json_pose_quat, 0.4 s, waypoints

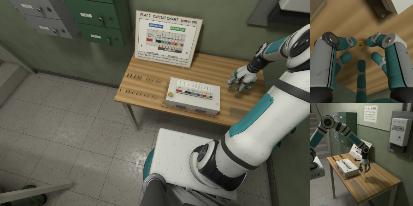R 551 -178 93, 0 1 -100, 100 -6 0, 40, tips 0 -28 146, 27 -9 147, 17 23 147, -16 23 147, -27 -9 147. Base. Camera 3 200 760, 43 10 -90, 23 -97 0
{"arm": {"position": [0.551, -0.178, 0.093], "rotation": [0.003, -0.728, -0.686, -0.001], "gripper": 0.040, "thumb": [0.000, -0.028, 0.146], "index": [0.027, -0.009, 0.147], "middle": [0.017, 0.023, 0.147], "ring": [-0.016, 0.023, 0.147], "little": [-0.027, -0.009, 0.147]}, "base": [0.000, 0.000, 0.000]}

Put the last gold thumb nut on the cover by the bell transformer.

{"arm": {"position": [0.561, -0.202, 0.053], "rotation": [0.002, -0.683, -0.731, -0.001], "thumb": [0.000, -0.028, 0.147], "middle": [0.017, 0.022, 0.147], "little": [-0.027, -0.009, 0.146]}}
